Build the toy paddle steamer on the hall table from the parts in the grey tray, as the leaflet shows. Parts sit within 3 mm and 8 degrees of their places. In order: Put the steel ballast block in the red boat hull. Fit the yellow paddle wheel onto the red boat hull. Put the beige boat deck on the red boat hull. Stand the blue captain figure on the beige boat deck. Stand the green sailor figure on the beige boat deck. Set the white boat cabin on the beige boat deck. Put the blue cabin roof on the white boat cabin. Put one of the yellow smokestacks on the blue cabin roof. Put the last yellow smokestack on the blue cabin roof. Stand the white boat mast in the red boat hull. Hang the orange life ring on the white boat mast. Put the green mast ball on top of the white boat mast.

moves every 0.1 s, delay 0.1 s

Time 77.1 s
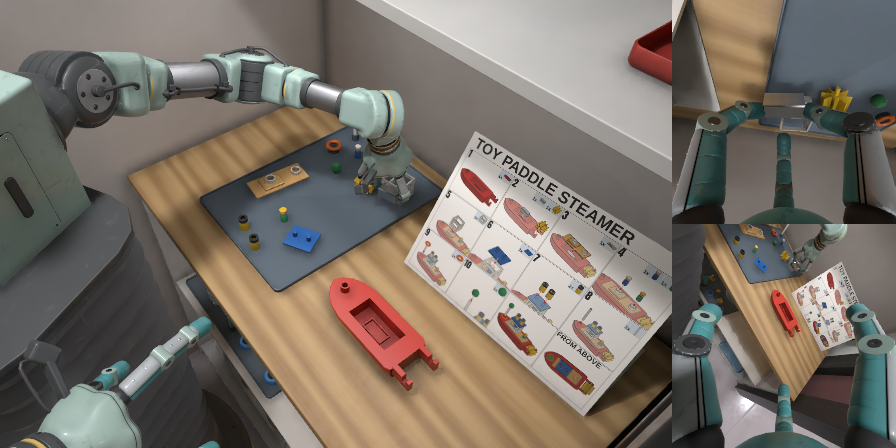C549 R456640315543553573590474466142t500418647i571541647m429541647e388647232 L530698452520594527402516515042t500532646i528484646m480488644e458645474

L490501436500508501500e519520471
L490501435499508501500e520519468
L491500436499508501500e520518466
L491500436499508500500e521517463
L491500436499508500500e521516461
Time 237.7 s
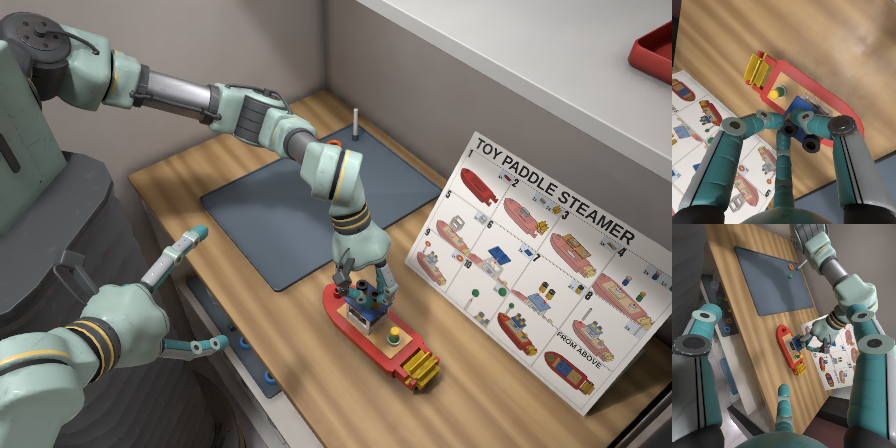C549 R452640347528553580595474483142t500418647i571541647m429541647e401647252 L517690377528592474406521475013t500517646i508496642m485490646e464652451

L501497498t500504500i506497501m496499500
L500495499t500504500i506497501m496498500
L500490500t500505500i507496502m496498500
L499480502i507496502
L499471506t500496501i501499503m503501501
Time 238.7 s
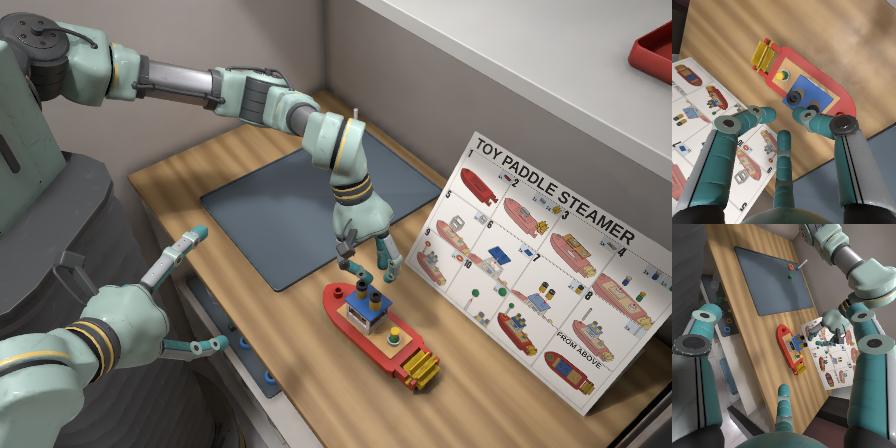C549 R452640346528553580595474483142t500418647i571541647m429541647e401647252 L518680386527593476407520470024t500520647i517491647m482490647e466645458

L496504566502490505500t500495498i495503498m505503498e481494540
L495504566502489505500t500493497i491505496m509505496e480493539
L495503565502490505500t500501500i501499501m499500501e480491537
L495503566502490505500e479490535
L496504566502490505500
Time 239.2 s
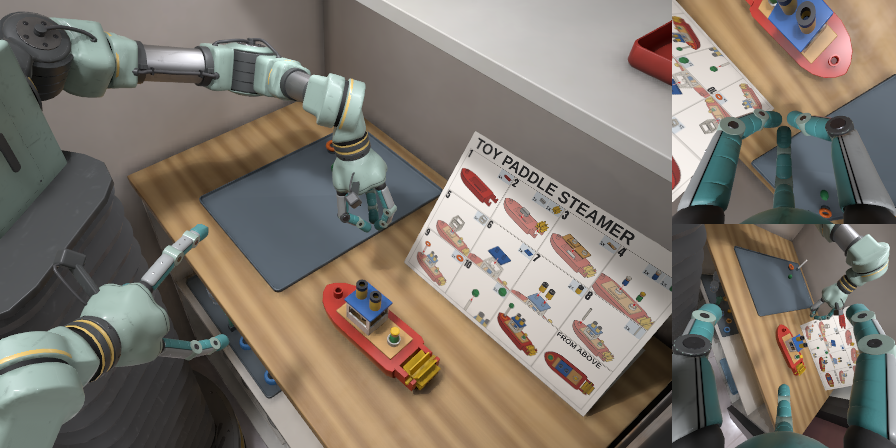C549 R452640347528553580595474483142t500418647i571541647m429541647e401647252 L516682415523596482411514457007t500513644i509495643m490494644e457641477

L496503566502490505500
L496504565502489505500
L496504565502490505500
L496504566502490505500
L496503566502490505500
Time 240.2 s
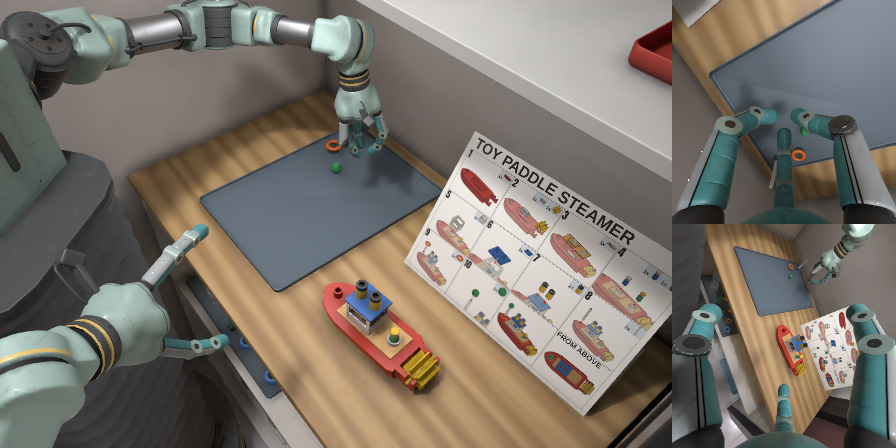C549 R452640347528553580595474483142t500418647i571541647m429541647e401647252 L514687476511599493428504431019t500517646i515491646m485491647e439629501

L496503565503490505500
L496503565503490505500
L496503565502490504500
L496503563502490504500
L496504555502491504500
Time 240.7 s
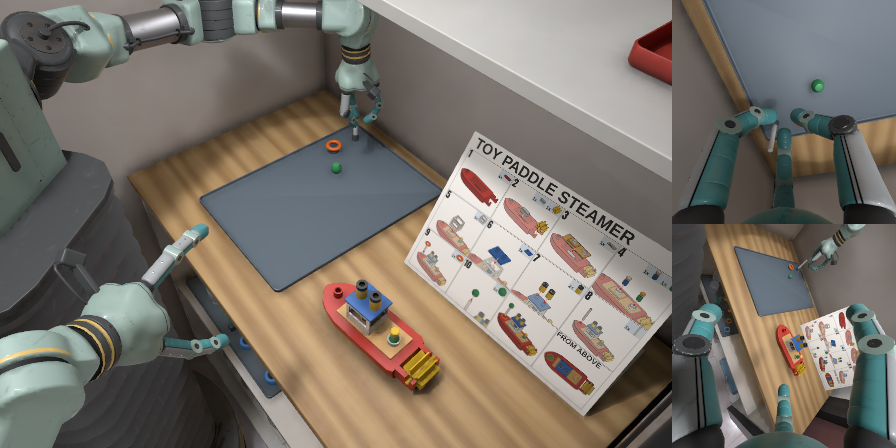C549 R452640347528553580595474483142t500418647i571541647m429541647e401647252 L513689502505600497438501422019t500517646i515491646m485491647e440628501

L496506544502492504500
L497507528
L498508514
L499506504
L498504501
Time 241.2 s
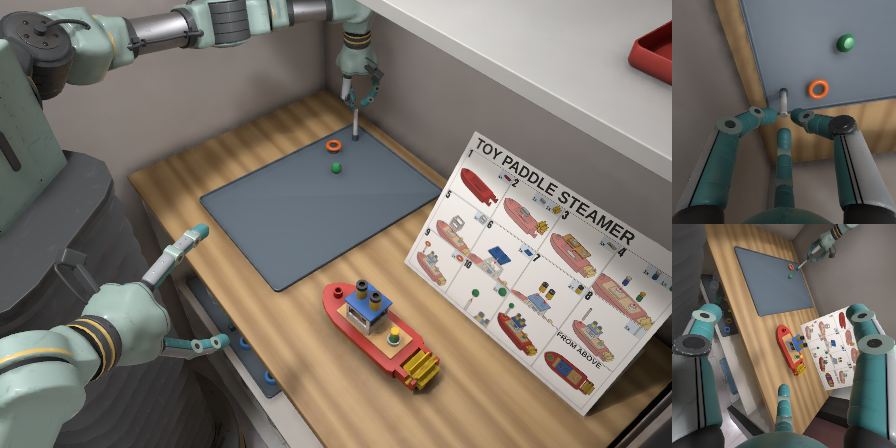C549 R452640347528553580595474483142t500418647i571541647m429541647e400647252 L513692520500600499446499416019t500517646i515491646m485491647e446628496

hold
L498500499
hold
hold
hold
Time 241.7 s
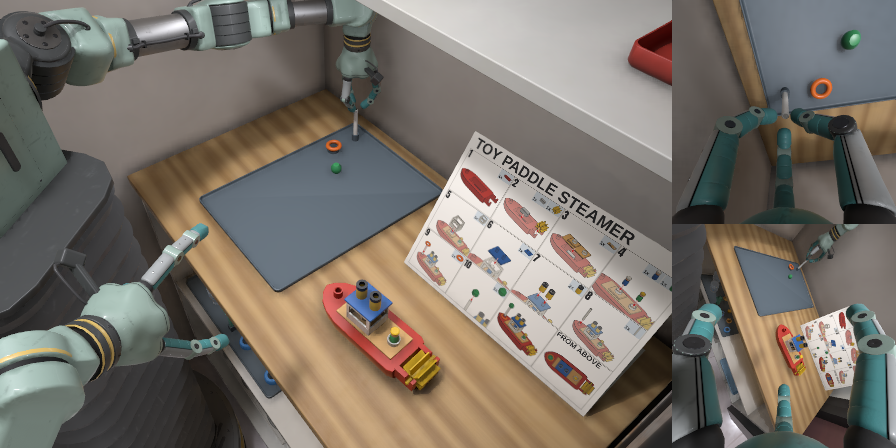C549 R452640347528553580595474483142t500418647i571541647m429541647e400647252 L513694521500600500446500416019t500517646i515491646m485491647e447629495

hold
hold
hold
hold
L497497497
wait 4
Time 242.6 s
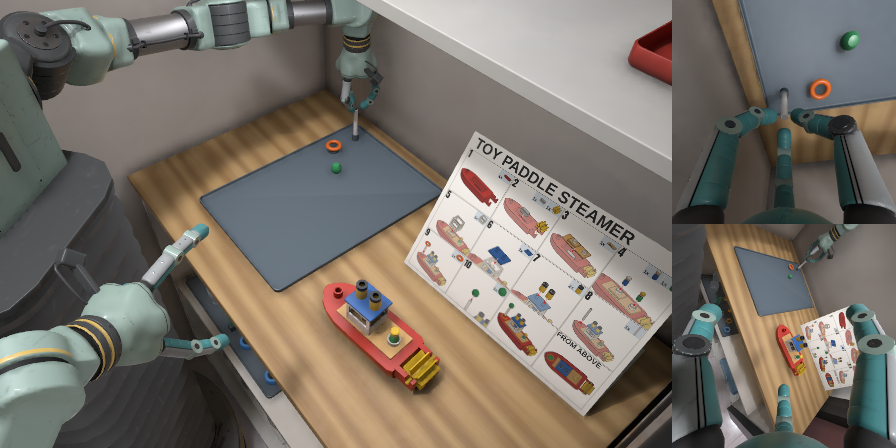C549 R452640347528553580595474483142t500418647i571541647m429541647e401647252 L513694520500600500446500416019t500517646i515491646m485491647e446629496

L498501499
L498505499
L498513498
L498518498
L498520498
L498517499501500500500
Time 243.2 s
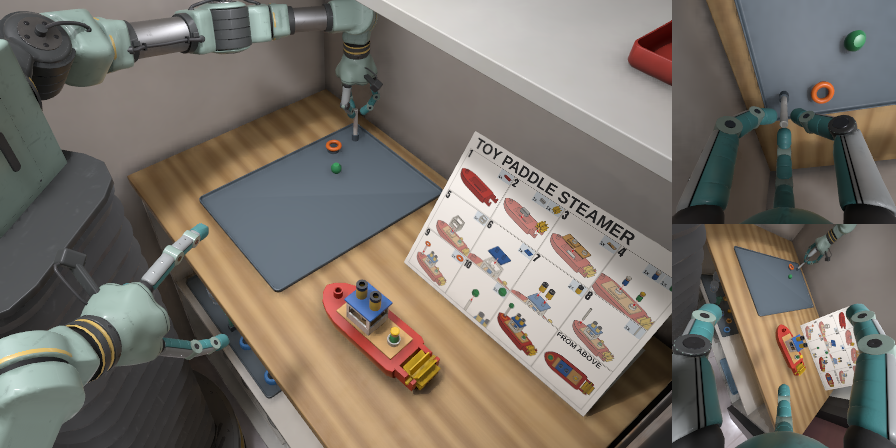C549 R452640347528553580595474483142t500418647i571541647m429541647e401647252 L513699520500600500446500416019t500517646i515491646m485491647e447630495

L498512499
L498507498
hold
hold
L498498499
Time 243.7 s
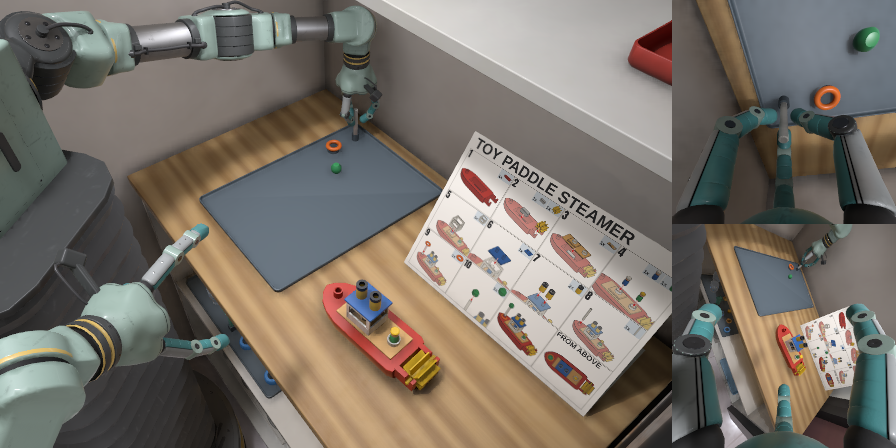C549 R452640347528553580595474483142t500418647i571541647m429541647e401647252 L513704520500600500446500416019t500517646i515491646m485491647e448633493

Lt500497500i497502500m504502500
Lt500496500i496503500m505502500
hold
Lt500496501i496503500m505503500
Lt500496501i496503500m505503500
Lt500496500i496502500m505503500
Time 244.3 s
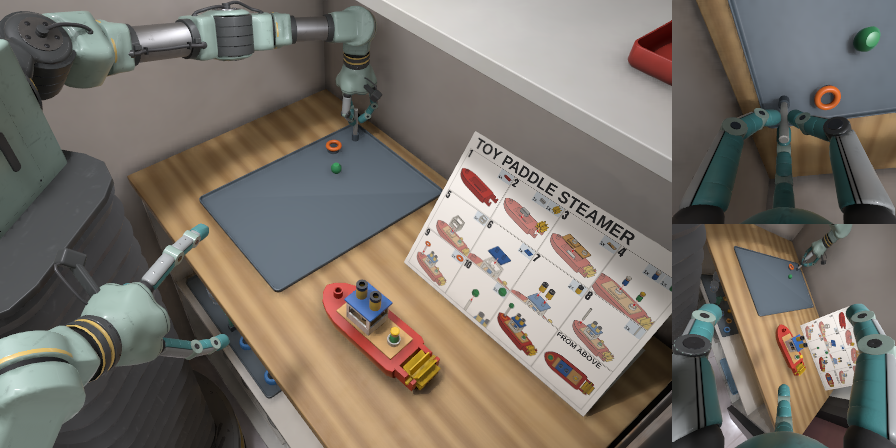C549 R452640347528553580595474483142t500418647i571541647m429541647e401647252 L513704520500600500446500416008t500512647i511494647m490494647e448633493

Lt500498499i498501499m502501499
Lt500496497i494503496m506504496
Lt500494497i492504495m508505495
hold
Li493504496
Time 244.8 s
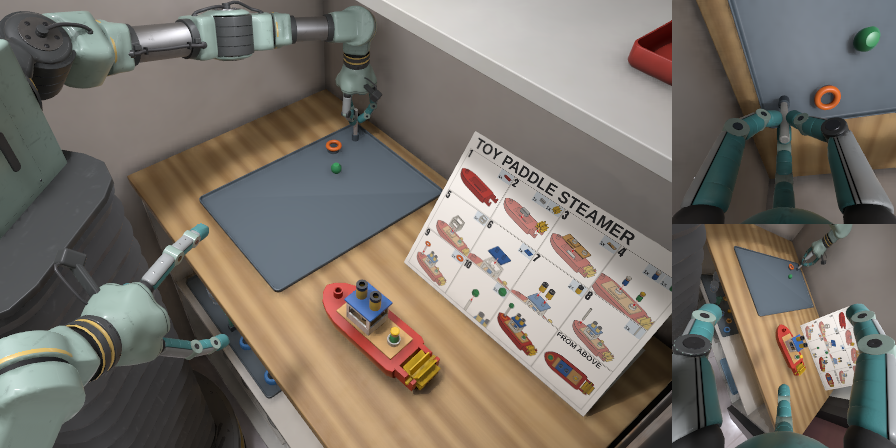C549 R452640347528553580595474483142t500418647i571541647m429541647e401647252 L513704520500600500446500416005t500511647i509495646m491495647e448633493

L498495499
L498493499
L498488499
L498485498
L498481499
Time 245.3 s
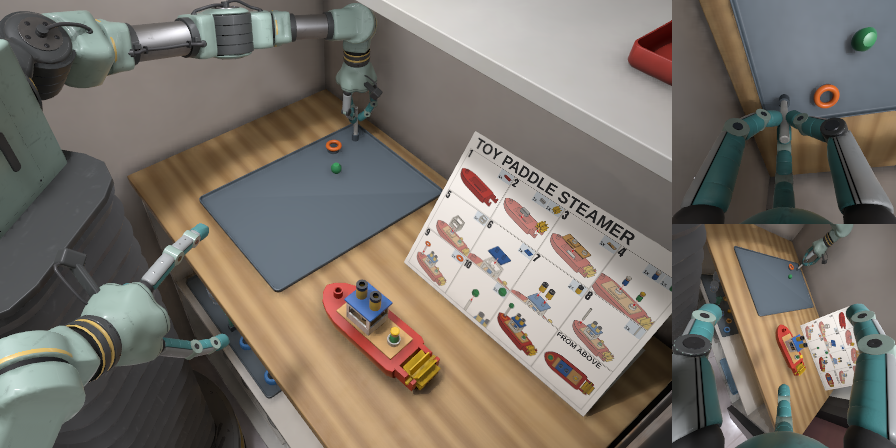C549 R452640347528553580595474483142t500418647i571541647m429541647e401647252 L513701520500600500446500416005t500511647i509495646m491495647e447632494

L498480498
L498484499
hold
hold
hold
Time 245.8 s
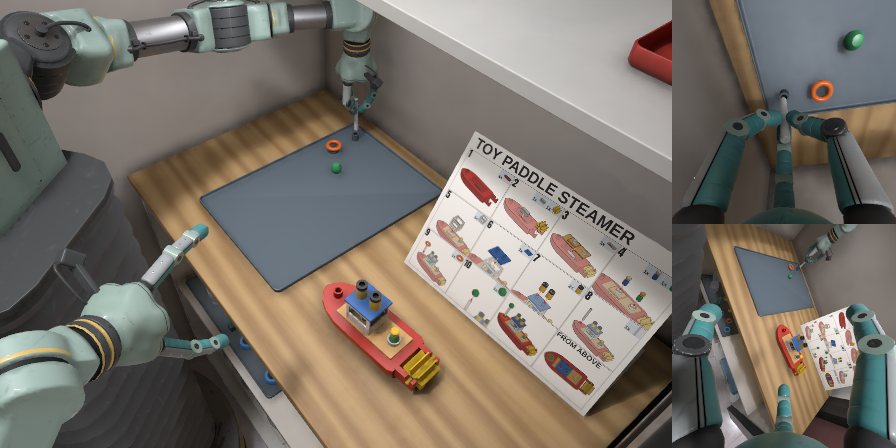C549 R452640347528553580595474483142t500418647i571541647m429541647e401647252 L513696520500600500446500416005t500511647i509495646m491495647e446630495

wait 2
L497498492500502500500
L497497482500505500500
L496495466500510500500t500495497i494504497m508504495
L494494452500514500500
L493494440500517500500
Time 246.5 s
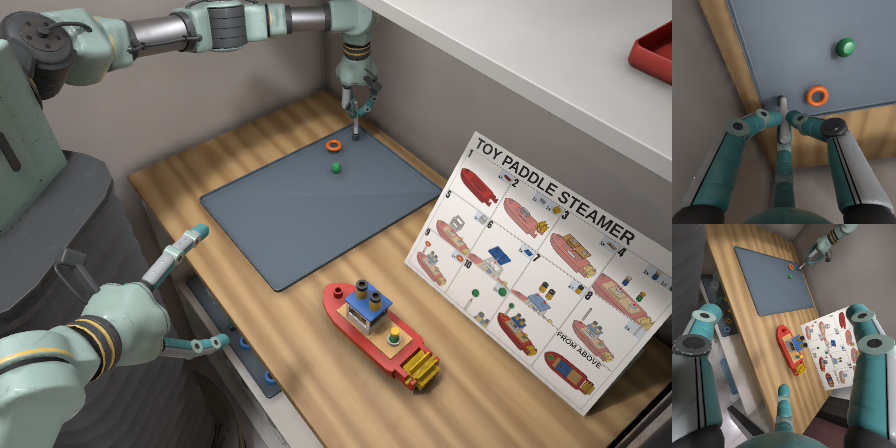C549 R452640347528553580595474483142t500418647i571541647m429541647e400647252 L512696513500600500440501420005t500511647i510495646m491495647e442631499

L492494435500519501500
L493494433500519501500
L493494433500520501500
L494493433499520500500
L494493433499520501500
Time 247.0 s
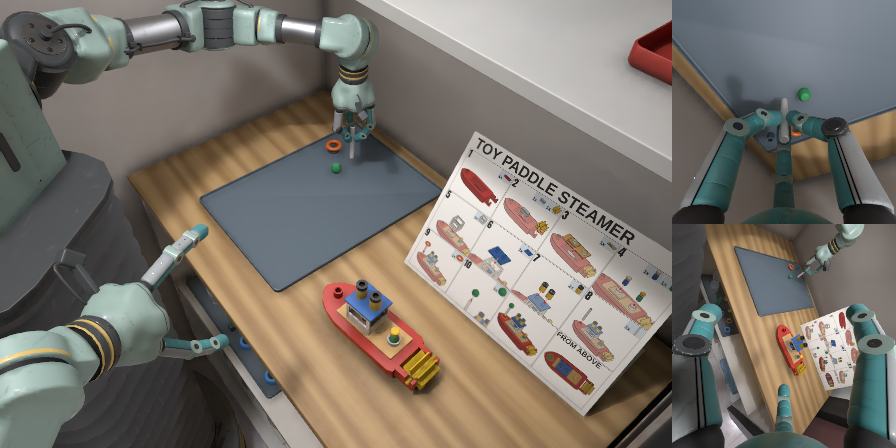C549 R452640347528553580595474483142t500418647i571541647m429541647e401647252 L510694488500600501422501438005t500511646i510495646m492495646e440631500

L494493433499519501500
L493494434500519501500
L494494434500520500500m507504496e521513477
L494494434500520500500e523513474
L494494433500520501500e525513470
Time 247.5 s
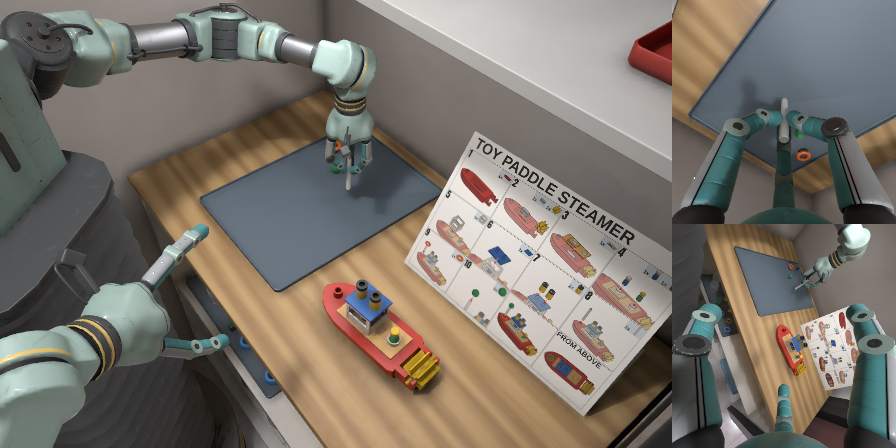C549 R452640347528553580595474483142t500418647i571541647m429541647e401647252 L507692460500600501407500463005t500511646i510495646m492495646e446635494

L493493433500519501500e527511467
L494493433500520501500
L494493434500520501500
L494494434500520500500
L493494434500519500500
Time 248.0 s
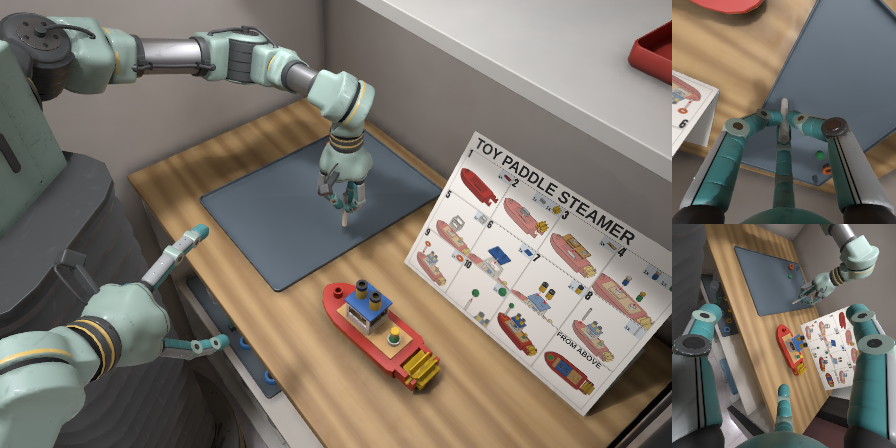C549 R452640347528553580595474483142t500418647i571541647m429541647e401647252 L504690428499600502400499496005t500511646i510495646m492495646e459639477

L493494434500519500500e525506452
L494494436500519500500e523506450
L495496443500517500500e519506453
L495499454500514500500e514506460
L496503471500509500500
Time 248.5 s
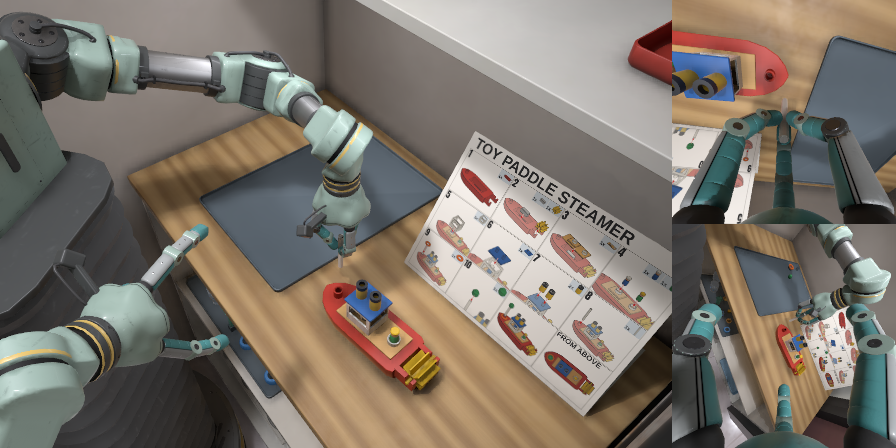C549 R452640347528553580595474483142t500418647i571541647m429541647e401647252 L502688403499600502402499521005t500511646i510495646m492495646e467641461

L497505485
L498506495
L499504499499501500500
L499502501
hold
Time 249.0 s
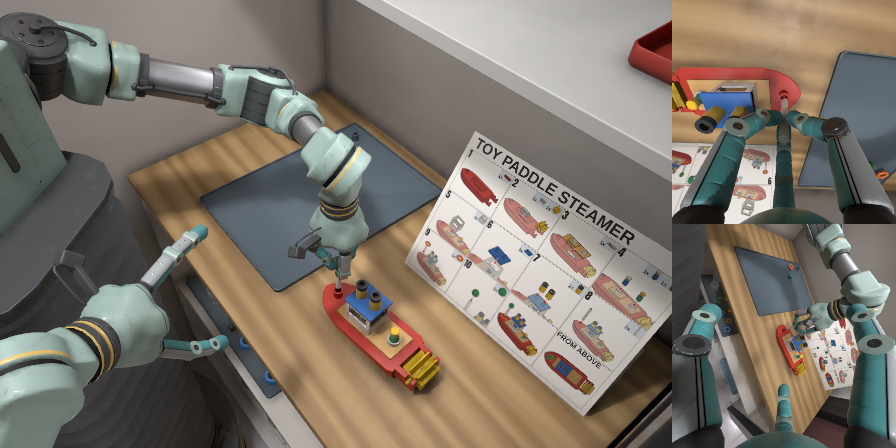C549 R451640347528553580595474483142t500418647i571541647m429541647e401647252 L501690395499600503404499529005t500511646i510495646m492495646e468643454

hold
hold
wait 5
L500499501
hold
Li493504496m506504497
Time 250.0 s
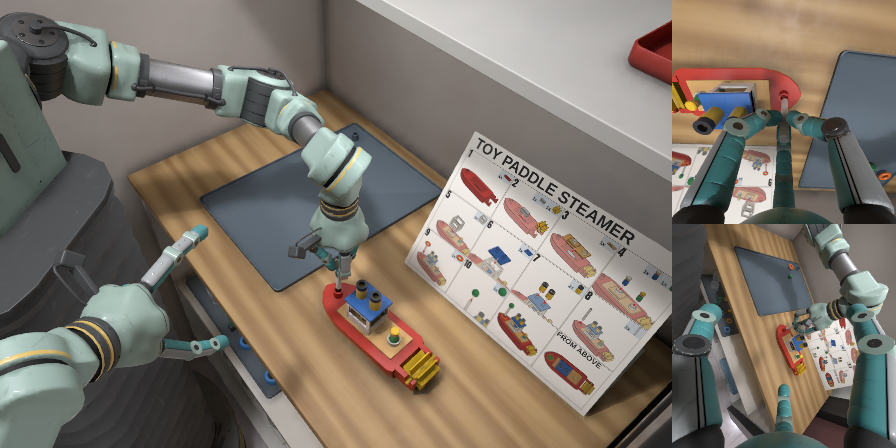C549 R452640347528553580595474483142t500418647i571541647m429541647e401647252 L501691395499600502405499530005t500511646i510495646m492495646e468644455

L499499501
hold
hold
L498500501499500500500
L498501501498500500500
L497504501497500500500
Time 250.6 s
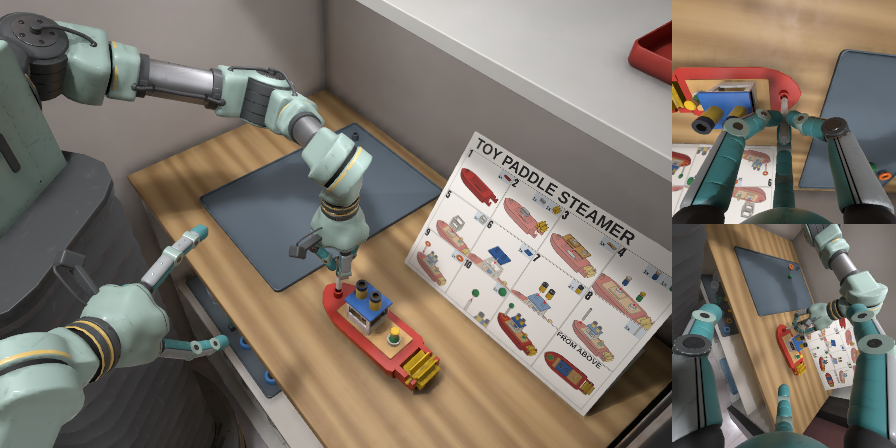C549 R452640347528553580595474483142t500418647i571541647m429541647e401647252 L501691395499600502405499530005t500511646i509495646m491495647e467644455

L498506501497500499500
L498508501
L498509500
L499508500499500500500
L499506500
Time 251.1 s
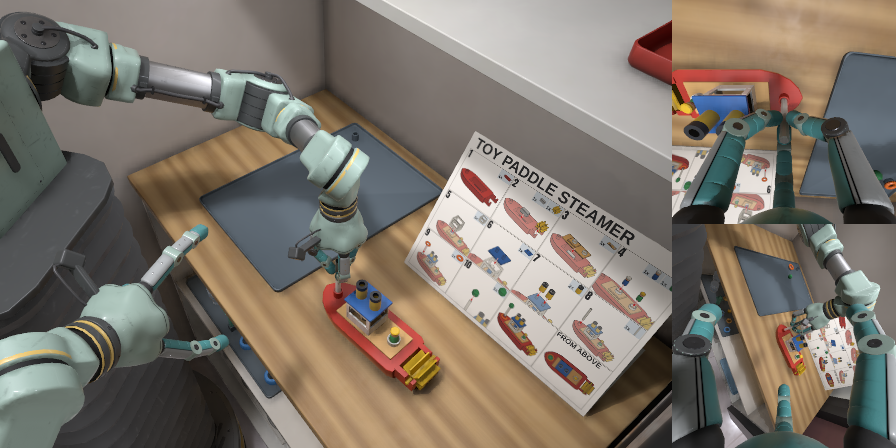C549 R452640347528553580595474483142t500418647i571541647m429541647e401647252 L501694396500600498405500530005t500511646i509495646m491495647e465647456

L499503500
hold
hold
hold
hold
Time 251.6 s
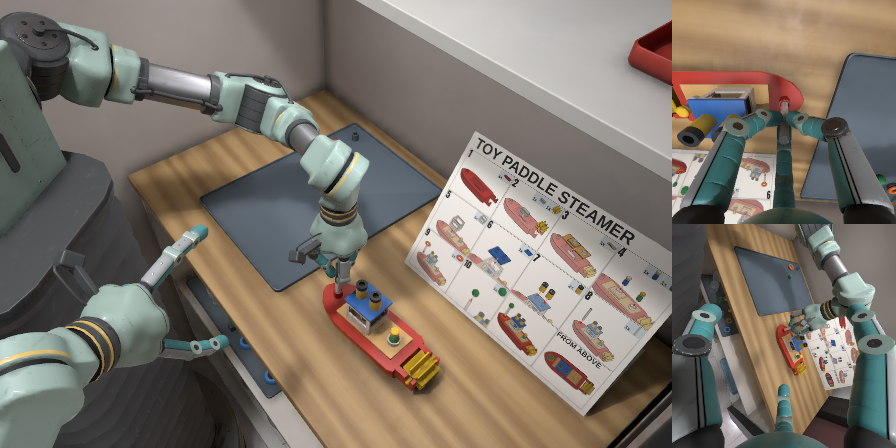C549 R451640347528553580595474483142t500418647i571541647m429541647e401647252 L501696395499600498405500530005t500511646i509495646m491495647e465648456

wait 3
Lt500497499i497502498m504502498
Lt500499500i499500500m501500500
Lt500502500i501499500m499499500
Lt500503500i502499500m497499500
Lt500504500i503498500m496498500
Lt500504500i504498500
Lt500502500m496498500
hold
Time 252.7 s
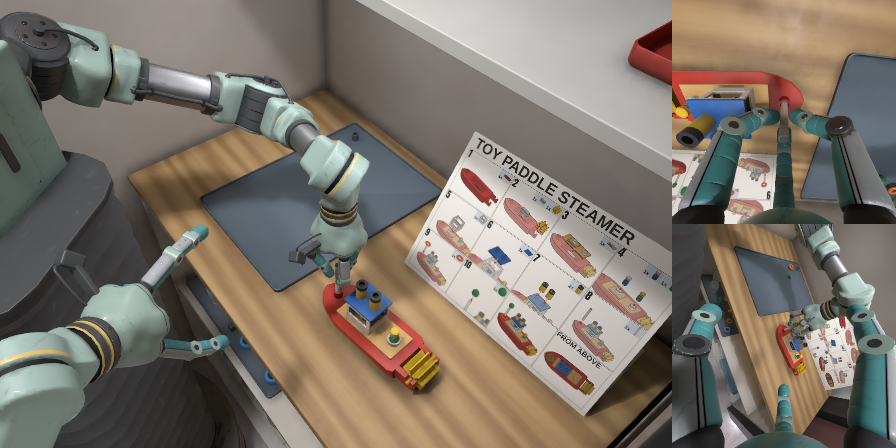C549 R452640347528553580595474483142t500418647i571541647m429541647e401647252 L501696395499600498405500530015t500516647i513493646m487493647e465649456

Li501499500
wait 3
L499497501
L499494501
L499486501
L499474500
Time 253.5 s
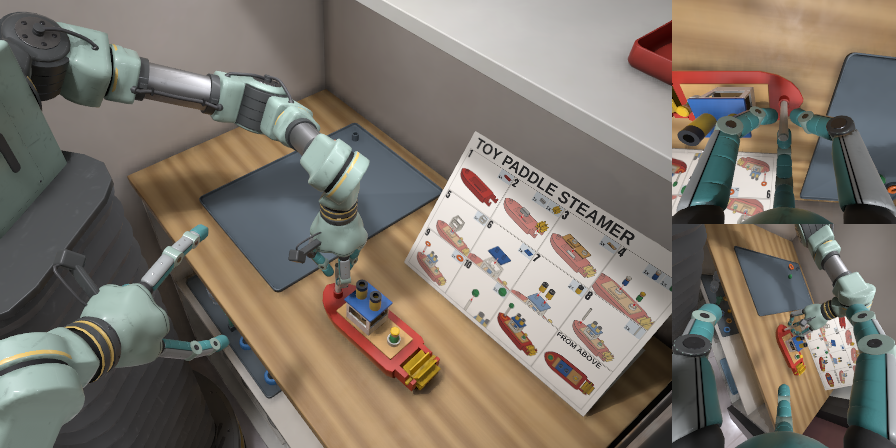C549 R452640347528553580595474483142t500418647i571541647m429541647e401647252 L501695395499600498405500530018t500517647i515492646m485492647e465647456

L499466503500501500500t500508500i507496500m493496500e510479502
L498464509500504500500t500515500i513492500m487492500e508478507
L498474520500509500500e501485514
L498486532500514500500t500509500e493494522
L498499542500519500500e486504527
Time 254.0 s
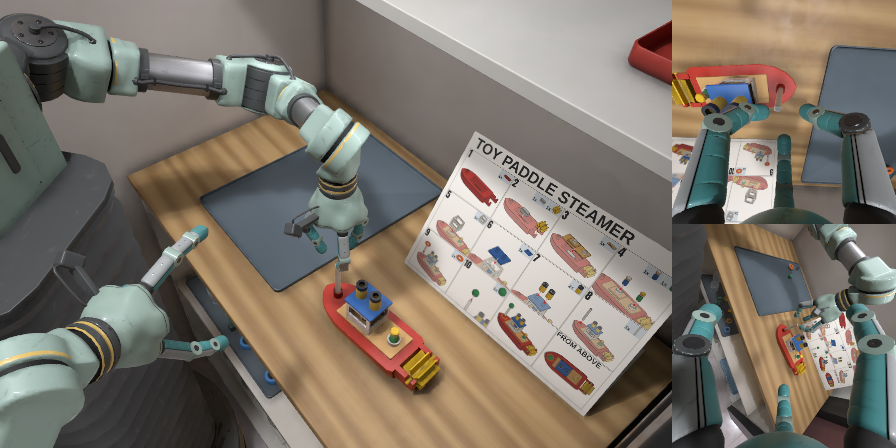C549 R452640346528553580595474483142t500418647i571541647m429541647e401647252 L501683401499600498408500538045t500531647i526485647m473485647e467640462

L497507549501521500500e481510530
L497510551501523500500e478511531
L497510551500523500500e476511530
L497510551500523500500e475511528
L497510551500523500500e475511526
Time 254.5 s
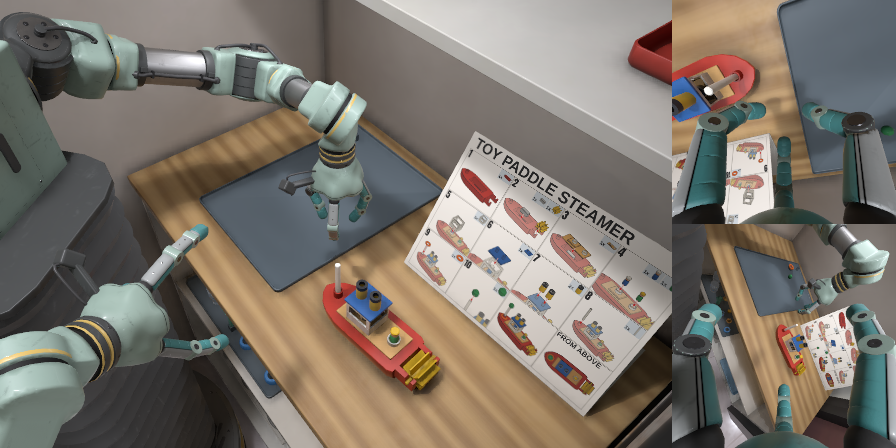C549 R452640347528553580595474483142t500418647i571541647m429541647e401647252 L500686420499600498423500564048t500532647i527484647m472484647e459643474

L497510551501524499500e475510524
L498510551501524499500e475510522
L498510551501524499500
L497510551500523500500
L497510551500523500500
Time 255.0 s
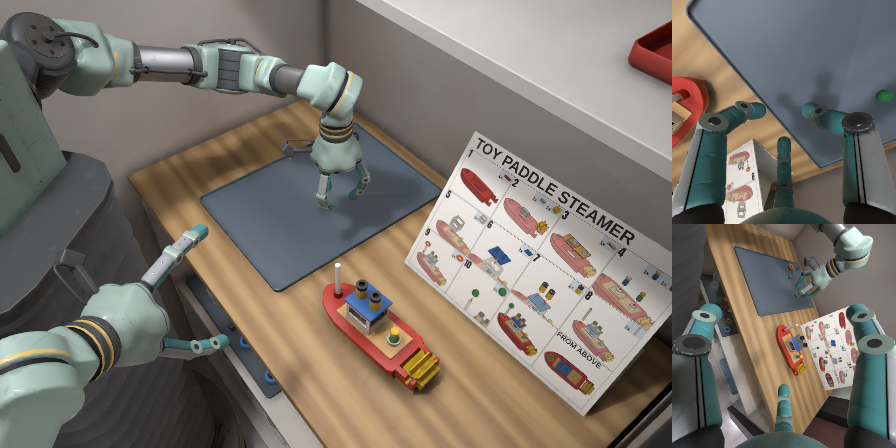C549 R452640347528553580595474483142t500418647i571541647m429541647e401647252 L500692443499600499450501587048t500532647i528484647m472484647e448647485

L497510551500523500500e478508514
L497510551501524499500
L497510551501524499500
L497510551501524499500
L497510550500524500500e484507506
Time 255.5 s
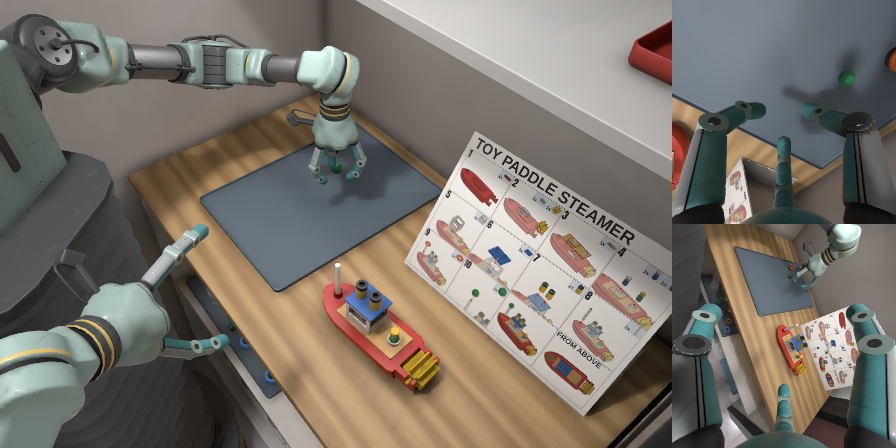C549 R452640347528553580595474483142t500418647i571541647m429541647e401647252 L500697465499600499483501599048t500532647i528484647m472484647e437650493

L497510551501524500500e486508504
L497510550501523499500e489508502
L497510550501523499500e491507502
L497510550501523499500e493506501
L497510551501524500500e497504499
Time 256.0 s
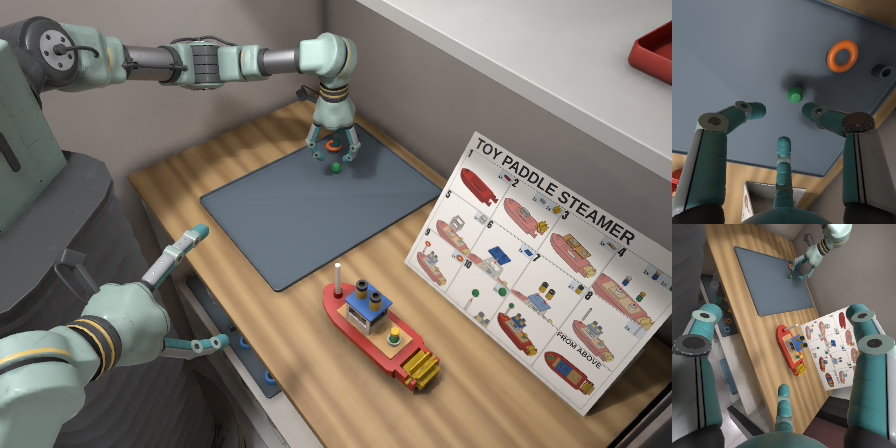C549 R452640347528553580595474483142t500418647i571541647m429541647e401647252 L499702490499600499521501598048t500532647i528484647m472484647e430653496

L497509550501524499500e500502499
L496509547501522500500e502501498
L496510540501519499500
L497511529501514500500
L498510516501509499500
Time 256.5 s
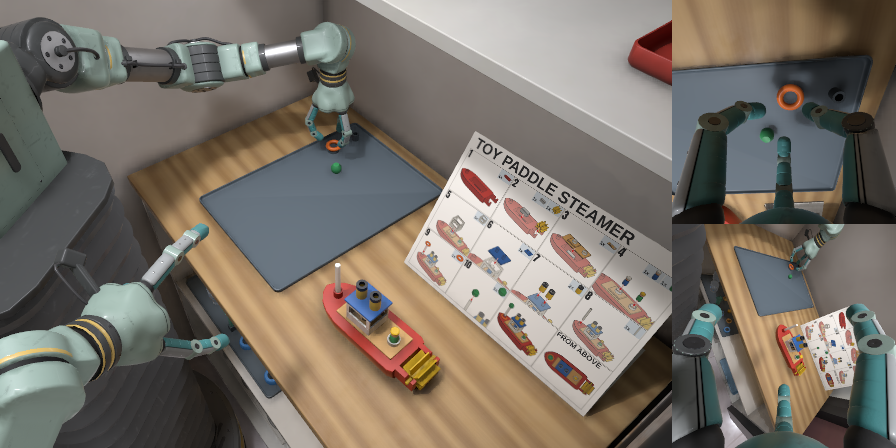C549 R452640347528553580595474483142t500418647i571541647m429541647e401647252 L499707508500600500548501588048t500532647i528484647m472484647e430653496

L499508506
L499505502
L499502500500500500500
hold
L499499499
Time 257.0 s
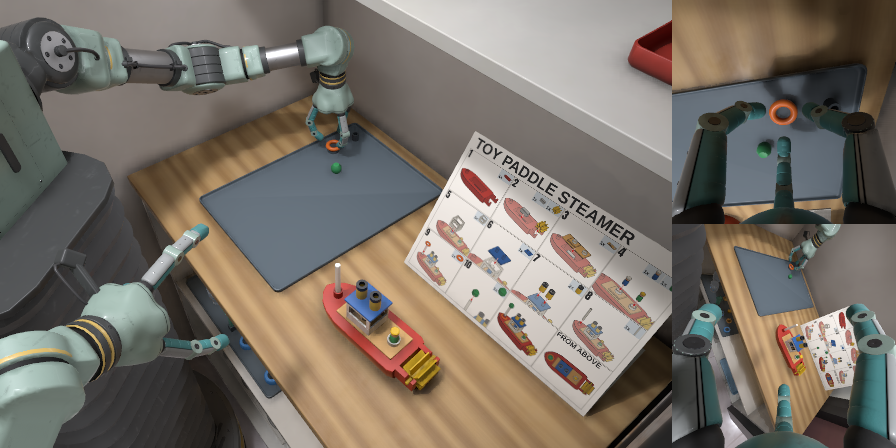C549 R452640347528553580595474483142t500418647i571541647m429541647e401647252 L499710511500600500553500585048t500532647i528484647m472484647e430654495

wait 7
L498497498
hold
hold
hold
L498502499
L498507498
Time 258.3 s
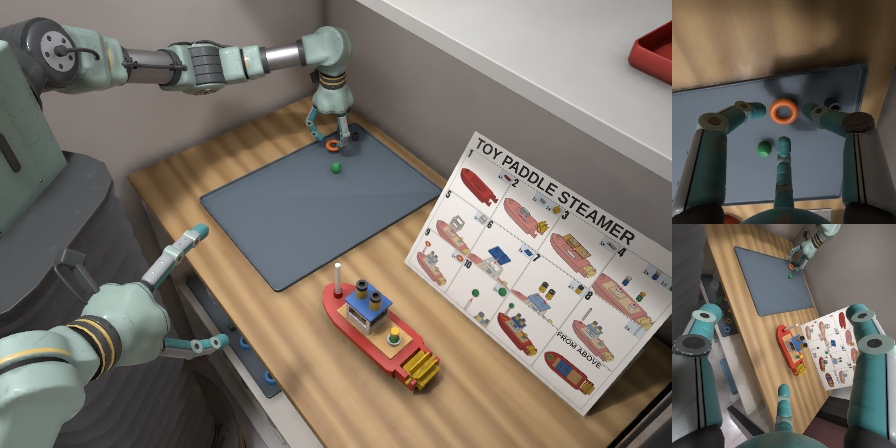C549 R452640347528553580595474483142t500418647i571541647m429541647e401647252 L499710511500600500553500585048t500532647i528484647m472484647e430654495

L498513498
L498515498
L498512498
L499507498
L499503499
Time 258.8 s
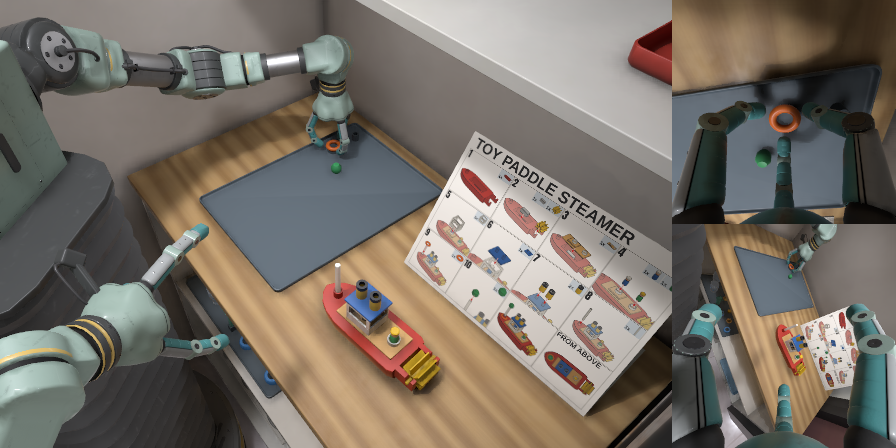C549 R452640347528553580595474483142t500418647i571541647m429541647e401647252 L499716510500600500553500585048t500532647i528484647m472484647e430656493

hold
hold
Lt500495500i497502500m504502500
Li496503500m505503500
Lt500495500
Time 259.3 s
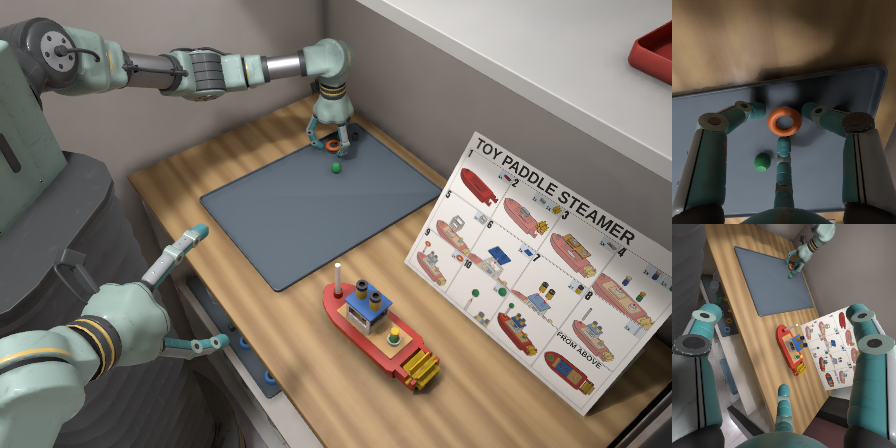C549 R452640347528553580595474483142t500418647i571541647m429541647e401647252 L499717510500600500553500585047t500531647i527484647m472484647e430656493

Lt500495500i496503500m505503500
Lt500498500i498501500m501501500
Lt500496499i495502499m505503498
Lt500495498i493504497m508504497
hold
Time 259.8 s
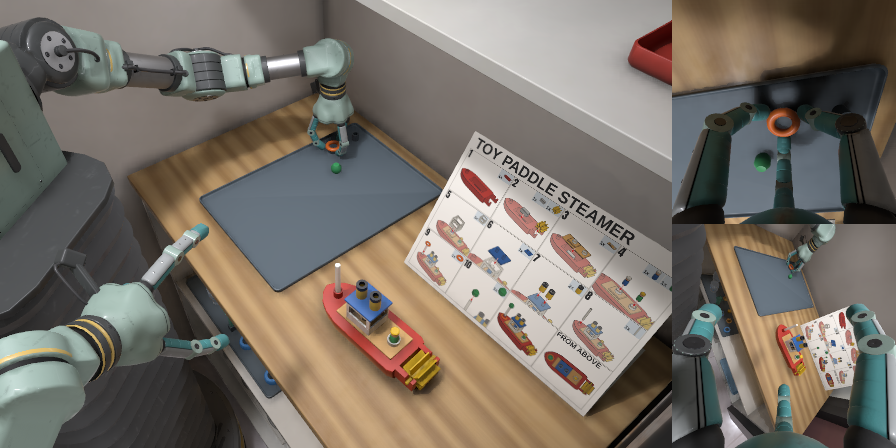C549 R452640347528553580595474483142t500418647i571541647m429541647e401647252 L499717510500600500553500585037t500526647i523486647m477487647e430656493

L498497499t500494498i493505497m508504497
L498495499
L498491499
L498486500i493504498
L499483500
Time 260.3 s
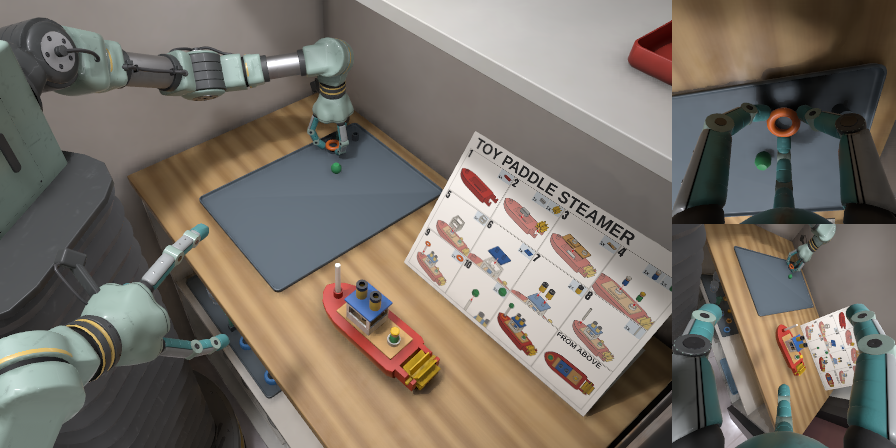C549 R452640347528553580595474483142t500418647i571541647m429541647e401647252 L499715510500600500553500585035t500525647i523487646m478487646e430656494

L499486500
L499492499
hold
hold
L499496492500498500500
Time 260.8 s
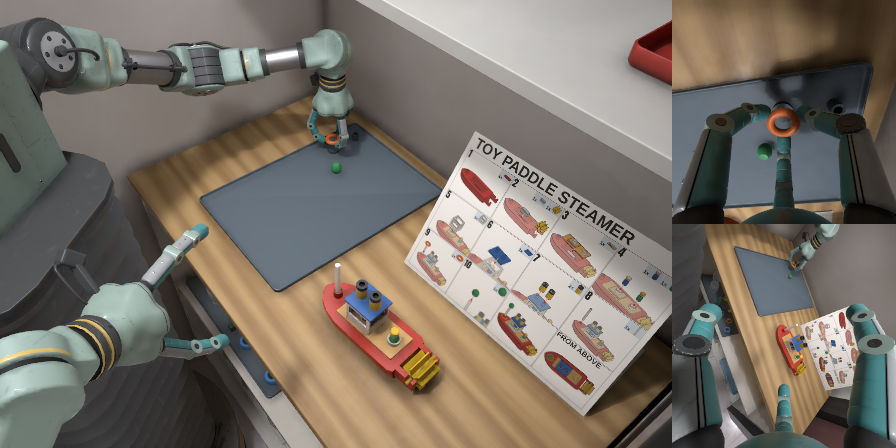C549 R452640347528553580595474483142t500418647i571541647m429541647e401647252 L499712510500600500553500585035t500525647i523487647m478487646e430654495

L499493483500495500500
L499488466500490500500
L499485452500485500500e499506495
L500482441500482500500e502505494
L500480437500480500500e507502494
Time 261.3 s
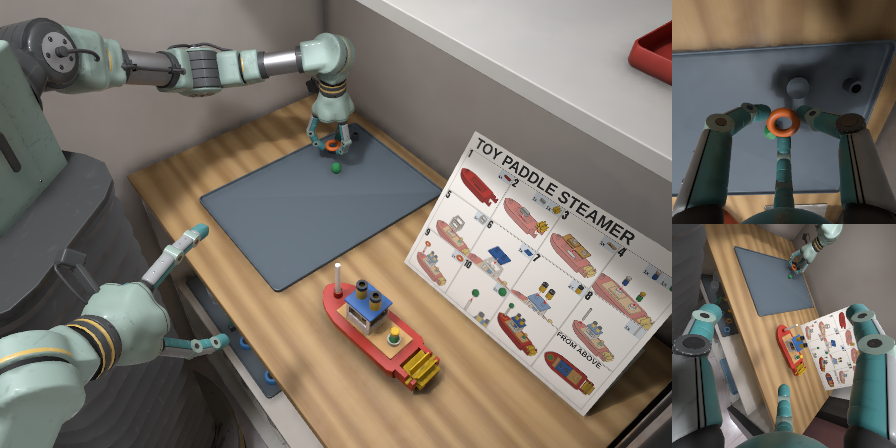C549 R452640347528553580595474483142t500418647i571541647m429541647e401647252 L499708499500600500542500591035t500525647i523487647m478487646e429655495

L501480435500479500500e512497495
L501480435499478500500e516494494
L501480435499478501500e520492492
L500479435499479501500e524492489
L500479435499479501500e527492486
